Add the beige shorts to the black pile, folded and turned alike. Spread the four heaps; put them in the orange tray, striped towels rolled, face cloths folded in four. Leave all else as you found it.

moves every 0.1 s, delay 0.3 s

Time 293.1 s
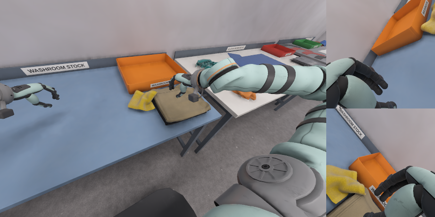C550 R524573337486597521446474580031t513518604i518561606m503561606e615531289 L403588331507597525473526407023t513479604i518443605m503444605e375554227 E475538

hold
hold
hold
hold
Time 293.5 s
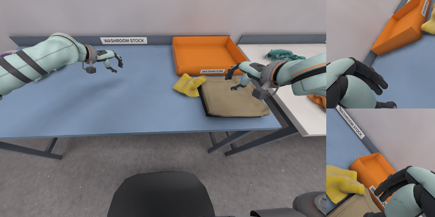C558 R564571321495597525481474595031t513518604i518561606m503561606e630528242 L449586361516597520440526425023t513479604i518443605m503444605e384551276 E498545

hold
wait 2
R497504502499501500500t500501500i500499500m500499500
R494509506499502500500
R493511509499502500500
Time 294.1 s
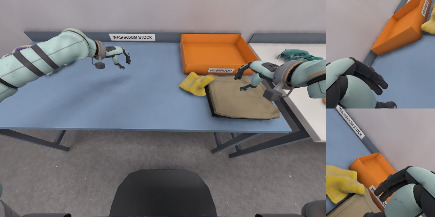C558 R567571319496597525484474595031t513518604i518561606m503561606e630528238 L454585363517597520437526427023t513479604i518443605m503444605e386551280 E500546

R493511509498503500500
R492511507498503500500
R492510507499502499500
R493510507499502499500
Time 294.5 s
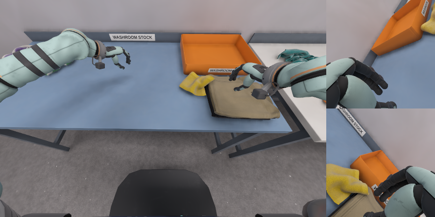C558 R564575322496597523487476596029t513518604i518560606m504560606e631538245 L454585363517597520437526427023t513479604i518443605m503444605e386551280 E500546

R493511508499503500500
R493511508499503500500
R493511507498502500500
R493510508499502500500
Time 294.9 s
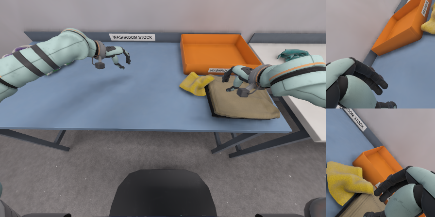C558 R561581326498598521491479597029t513519604i518560606m504560606e629548254 L454585363517597520437526427023t513479604i518443605m503444605e386551280 E500546

R493510508499503500500
R493511507498503499500
R492510508499502499500
R493511508499502500500
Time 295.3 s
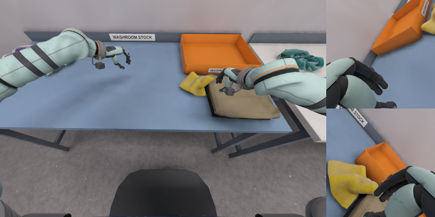C558 R558586330498598518494482598029t513519604i518560606m504560606e626555261 L454585363517597520437526427023t513479604i518443605m503444605e386551280 E500546

R493511507499503500500
R493510508499503500500
R493510507498502500500
R496505504
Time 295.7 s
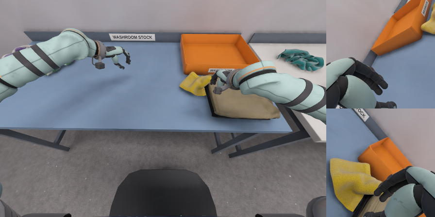C558 R555592333500599516498484599029t513519604i518560606m504560606e622560267 L454585363517597520437526427023t513479604i518443605m503444605e386551280 E500546

R499500500
hold
hold
R500505503
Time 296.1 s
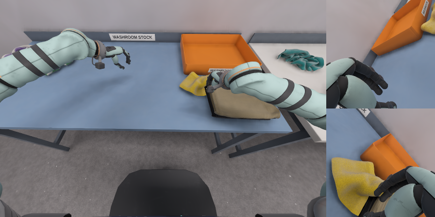C558 R553596336500599514501486599029t513519604i518560606m504560606e618564271 L454585363517597520437526427023t513479604i518443605m503444605e386551280 E500546

R499511507
R499513508499500500500
R499512508499500500500
R499512507499500500500
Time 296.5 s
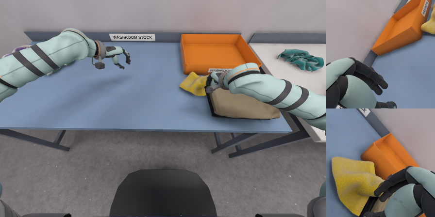C558 R553597337500599514500486599029t513519604i518560606m504560606e618565271 L454585363517597520437526427023t513479604i518443605m503444605e386551280 E500546

R499512507499500500500
R500512507
R500512507499500500500
R499511504
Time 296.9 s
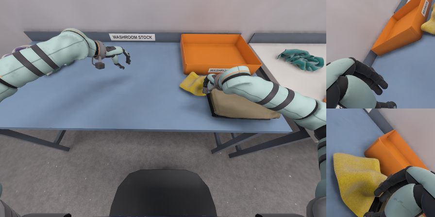C558 R552604341500599512500488599029t513519604i518560606m504560606e616569272 L454585363517597520437526427023t513479604i518443605m503444605e386551280 E500546

R499509501
R500509500
R500509499
R500508500
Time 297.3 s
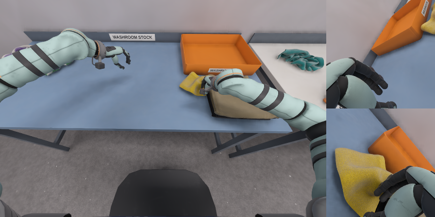C558 R552609344500599510501490599029t513519604i518560606m504560606e613572273 L454585363517597520437526427023t513479604i518443605m503444605e386551280 E500546

R501508500
R501507500
R500505499
R499505499
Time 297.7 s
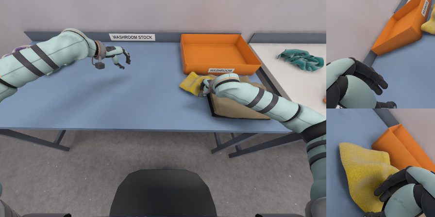C558 R552614344500599510500490599029t513519604i518560606m504560606e613575273 L454585363517597520437526427023t513479604i518443605m503444605e386551280 E500546

R500505499
hold
hold
R500501499
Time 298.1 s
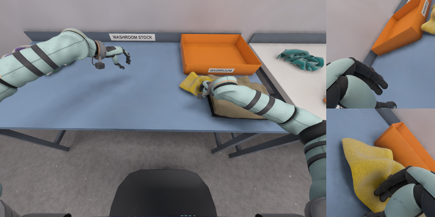C558 R552617345500599510501490599029t513519604i518560606m503560605e612577272 L454585363517597520437526427023t513479604i518443605m503444605e386551280 E500546

hold
Rt500503500i500496500m500497500
Rt500505500i500494500m500495500
hold
Rt500505500i500494500m500495500
Rt500504500i500493500m500495500
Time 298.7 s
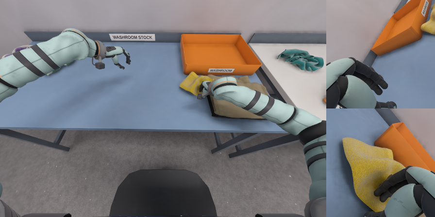C558 R552617345500599511501489599027t513520604i518559606m503559605e612577272 L454585363517597520437526427023t513479604i518443605m503444605e386551280 E500546

Rt500504500i500493499m500495500
Rt500505500i500492499m500495500
Rt500505500i500492499m500495500
Rt500505500m500495500
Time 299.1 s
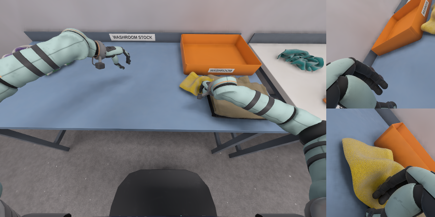C558 R552617345500599511501489599017t513525605i518554606m503553605e612577272 L454585363517597520437526427023t513479604i518443605m503444605e386551280 E500546

Rt500506499i500493499m500495500
Rt500506499i500493499m500495500
Rt500506499m500495500
Rt500506500i500498499m500495500
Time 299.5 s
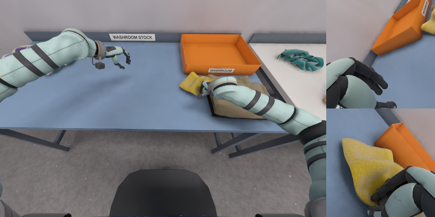C558 R552617345500599511501489599007t513528605i518548606m503548605e612577272 L454585363517597520437526427023t513479604i518443605m503444605e386551280 E500546

Rt501510497i499492497m500497498
Rt503525489i498481492m501491495
Rt505537478i497472485m501486492
Rt506539475i497470483m501485492
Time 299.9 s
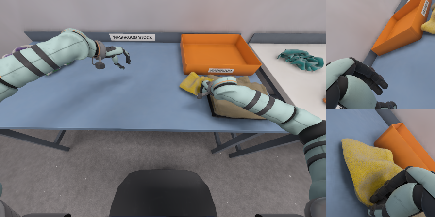C558 R552617345500599511501489599004t512529606i518546606m503546606e612577272 L454585363517597520437526427023t513479604i518443605m503444605e386551280 E500546

hold
hold
hold
hold
hold
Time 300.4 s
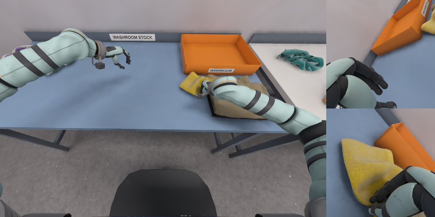C558 R552617345500599511501489599001t512531605i518544606m503545605e613577272 L454585363517597520437526427023t513479604i518443605m503444605e386551280 E500546

R501503498500500500500
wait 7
R500499498 L495499497
R498496498500499500500 L489499495500501500500
R497493498 L486498494
R498491498500499500500 L486498494500501500500
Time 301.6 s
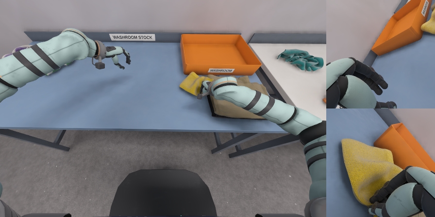C558 R552617345500599511501489599001t512531605i518544606m503545605e613577272 L454585363517597520437526427023t513479604i518443605m503444605e386551280 E500546

R498490498500499500500 L486498494
R497490498501498500500 L486499494500501500500
R497491498t506539476 L486499494500502500500
R498491498500499500500i498481488 L486499494
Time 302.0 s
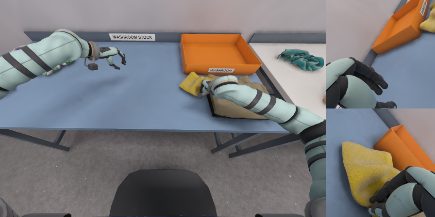C558 R551615344500599511499489599000t512531605i518544606m503544605e613576272 L448585361517597520436526428023t513479604i518443605m503444605e383550276 E500546

R498491498500499500500t507534478m502486493 L487499494500501500500
R498491498 L487499494
R498491498500499500500t507534478i497481487m502485493 L486499494500501500500
R498491498 L487498495
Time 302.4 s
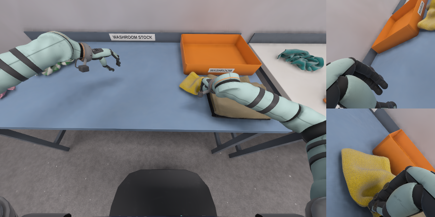C558 R550611344500599512497488599000t511536603i517535603m502545605e613574273 L442585359517597519435526429023t513479604i518443605m503444605e380550272 E500546

R498491498501499500500 L486499495500501500500
R498491498501498500500 L486499494
R498491498 L487499494500501500500
R498491498500499500500 L487498494
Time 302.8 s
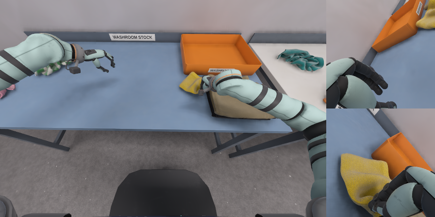C558 R549608343499599512496488599000t511536603i517534603m503545605e613573274 L436585357518596519434526430023t513479604i518443605m503444605e377550268 E500546

R498491498501499500500 L487499494500501501500
R498491498501499500500 L487499494500502501500
R498491498 L486499494
R497490498500498500500 L487498494
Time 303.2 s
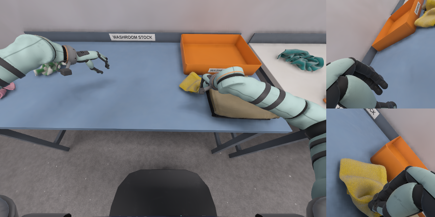C558 R548604343499599513494487599000t511536603i517534602m503545605e613571274 L429585355518596519433527431023t513479604i518443605m503444605e375550265 E500546

R493485499501497500500 L487499494499501500500
R489481499501496501500 L486499495500502500500
R487480499501496501500 L486500496
R487479500501496500500 L487500495500501500500
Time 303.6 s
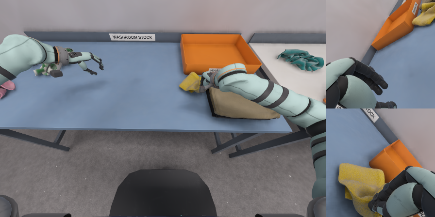C558 R547601343499599514492486599000t511536603i517534602m503545605e613570275 L423586352518597519432526432023t513479604i518443605m503444605e373549261 E500546

R487479500501496500500 L486500495500502500500
R487479499501496501500 L486500495
R488479499501496501500 L487500494500501500500
R488479500501495500500 L487500495500501500500
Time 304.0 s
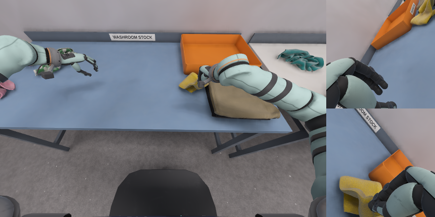C558 R541592343498599515486484598000t511536603i517534602m503545605e611567279 L417586351519597518430526433023t513479604i518443605m503444605e372549258 E500546

R487479500502495500500 L487500495500502500500
R487479500502496501500 L487500495e499498498
R488479499501496501500 L486500495500501501500
R488479499501496500500t507534478 L487500495
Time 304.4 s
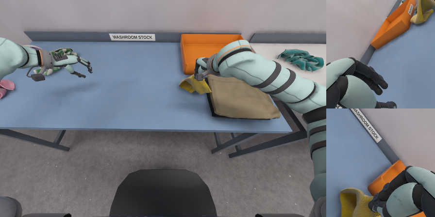C558 R535584343497599517479483596000t511536603i517534603m503545605e608563283 L411587349519596518429527435023t513479604i518443605m503444605e370550256 E500546

R487479499501496500500 L487499495500501500500
R488479499501496501500 L486499494500502500500
R488479500501495501500 L486500494
R487480500501495501500 L488500495500501500500
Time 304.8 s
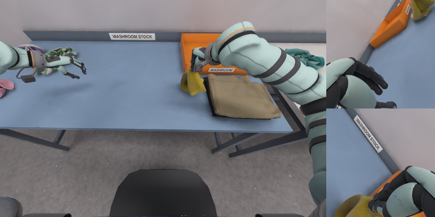C558 R530575343495598518474481595000t511536603i517534603m503545605e604558287 L405587347519597517427526437023t513479604i518443605m503444605e370548253 E500546

R485483500502496500500 L494499497
R483485500501497500500
R481487500501497501500 L501498499
R481487500501497501500
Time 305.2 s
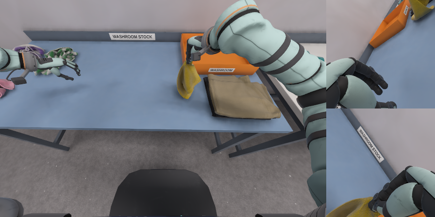C558 R524567343493598519468480592000t511537603i517534603m503545605e600554290 L399587345520596517426526438023t513479604i518443605m503444605e369549252 E500546

R481486499501496501500
R481487499501496501500
R482487500501497500500
R482487500501497500500
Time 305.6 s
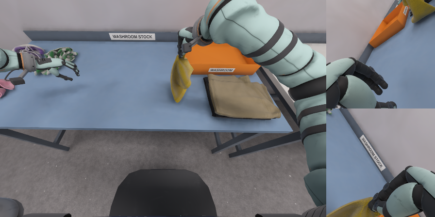C558 R514560344492598520463478590000t511537603i517534603m503545605e593551295 L398588345520597517426526438023t513479604i518443605m503444605e369549252 E500546

R481487500501497501500
R481487500501496501500
R481486500501496501500
R482486499501497501500
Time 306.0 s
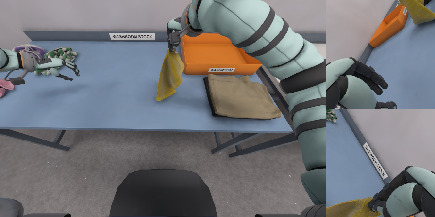C558 R506555345491597521458477588000t511537603i517534603m503545605e586547298 L398588345520597517426526438023t513479604i518443605m503444605e369549252 E500546

R481487499501497501500
R481487500501496501500
R482487500501496501500
R482486499501497500500
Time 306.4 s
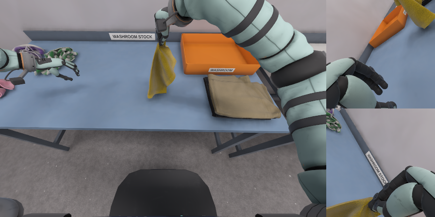C558 R497550345489597521454476585000t511537603i517534603m503545605e578544301 L398588345520597517426526438023t513479604i518443605m503444605e369549252 E500546

R481487499501497500500
R481487500501497501500
R482487500501496501500
R483487500501497501500
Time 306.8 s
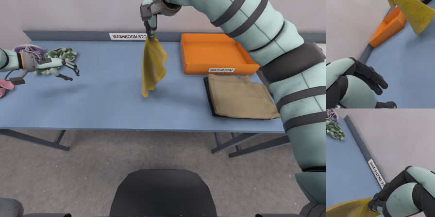C558 R488544345487597521449476583000t511537603i517534603m503545605e570541302 L398588345520597517426526438023t513479604i518443605m503444605e369549252 E500546

R490491499501498501500
hold
hold
hold
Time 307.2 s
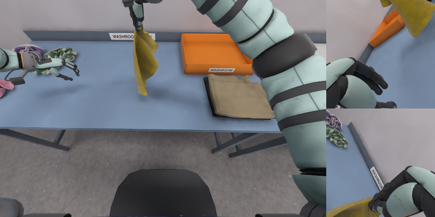C558 R479539346486597521445475580000t511537603i517535603m503545605e562537303 L398588345520597517426526438023t513479604i518443605m503444605e369549252 E500546

hold
hold
hold
hold
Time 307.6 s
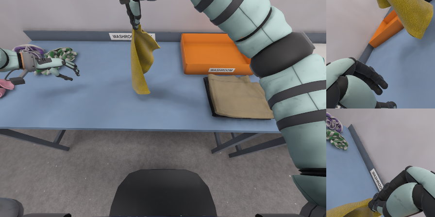C558 R478539346485597521445474579000t511537603i517535603m503545605e562537303 L398588345520597517426526438023t513479604i518443605m503444605e369549252 E500546

hold
hold
hold
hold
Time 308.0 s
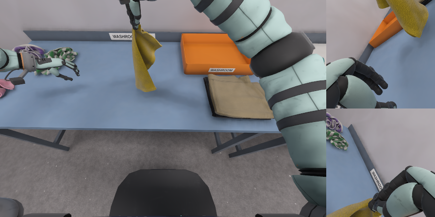C558 R478539346485597521445474579000t511537603i517535603m503545605e562537303 L398588345520597517426526438023t513479604i518443605m503444605e369549252 E500546

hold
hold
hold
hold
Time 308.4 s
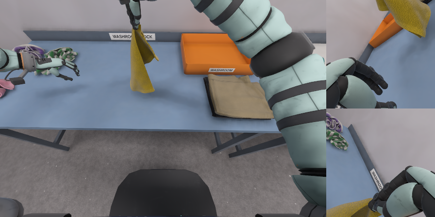C558 R478539346485597521445474579000t511537603i517535603m503545605e562537303 L398588345520597517426526438023t513479604i518443605m503444605e369549252 E500546

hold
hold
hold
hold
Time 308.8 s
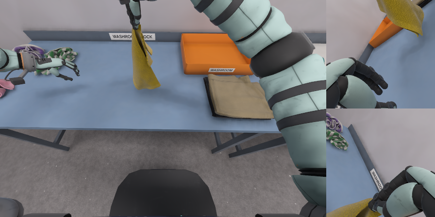C558 R478539346485597521445474579000t511537603i517535603m503545605e562537303 L398588345520597517426526438023t513479604i518443605m503444605e369549252 E500546

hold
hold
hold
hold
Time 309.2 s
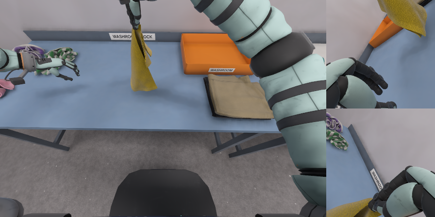C558 R478539346485597521445474579000t511537603i517535603m503545605e562537303 L398588345520597517426526438023t513479604i518443605m503444605e369549252 E500546

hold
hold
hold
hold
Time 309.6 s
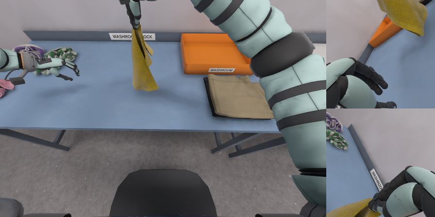C558 R478539346485597521445474579000t511537603i517535603m503545605e562537303 L398588345520597517426526438023t513479604i518443605m503444605e369549252 E500546

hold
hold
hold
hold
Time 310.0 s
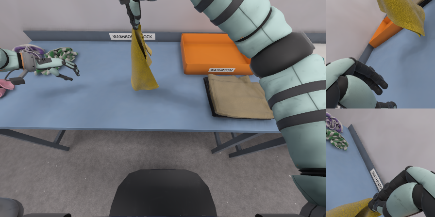C558 R478539346485597521445474579000t511537603i517535603m503546605e562537303 L398588345520597517426526438023t513479604i518443605m503444605e369549252 E500546

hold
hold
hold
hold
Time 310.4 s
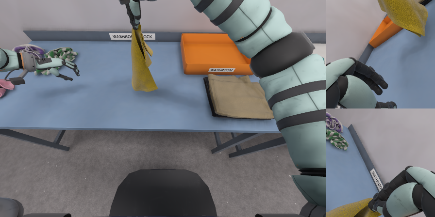C558 R478539346485597521445474579000t511537603i517535603m503546605e562537303 L398588345520597517426526438023t513479604i518443605m503444605e369549252 E500546

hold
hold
B500504500
B500515500
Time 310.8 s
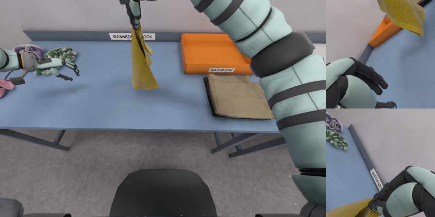C558 R478539346485597521445474579000t511537603i517535603m503546605e562537303 L398588345520597517426526438023t513479604i518443605m503444605e369549252 E500546

B500529499
B501542499
B501551499
B500557499
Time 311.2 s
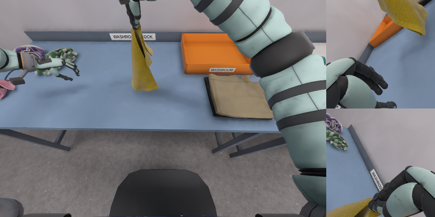C558 R478539346484596521445474579000t511537603i517534603m503546605e559537303 L397587345519597517426526438023t513479604i518443605m503444605e367549252 E500546

B500558499
B501555499
B501547499
B500537499
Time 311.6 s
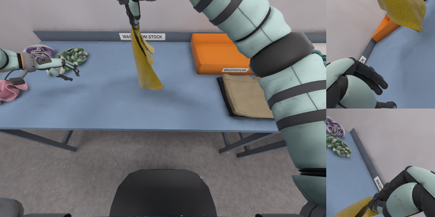C559 R478539346485597521445474579000t511537603i517534603m503546605e562537303 L398588345520597517426526438023t513479604i518443605m503444605e370549252 E500546

B500525499
hold
hold
hold
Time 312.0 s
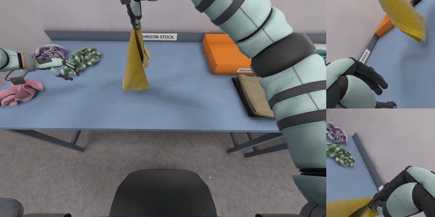C559 R479539346485597521445474579000t511537603i517534603m503546605e564537303 L399588345520596517426526438023t513479604i518443605m503444605e371548252 E500546

hold
hold
hold
hold
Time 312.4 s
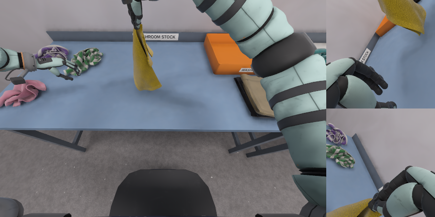C558 R479539346485596521445474579000t511537603i517534603m503546605e562537303 L398587345520597517426526438023t513479604i518443605m503444605e369548252 E500546

hold
hold
hold
hold
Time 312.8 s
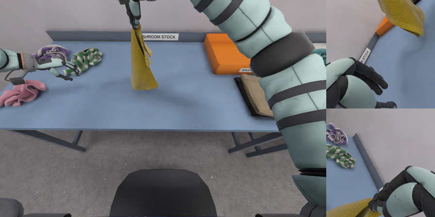C558 R478539346485597521445474579000t511537603i517534603m503546605e562537303 L398588345520596517426526438023t513479604i518443605m503444605e370549252 E500546

R500498498500505500500
R500498497500511500500
R501498496500512500500
R501498495499512500500
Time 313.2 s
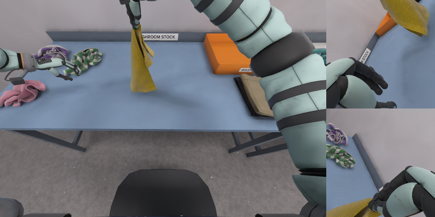C558 R478539346485597521445474579000t511537603i517534603m503546605e562537303 L398588345520597517426526438023t513479604i518443605m503444605e369549252 E500546

R500498496499513500500
R500498497499513500500
R501498496499512500500
R501499496500512500500
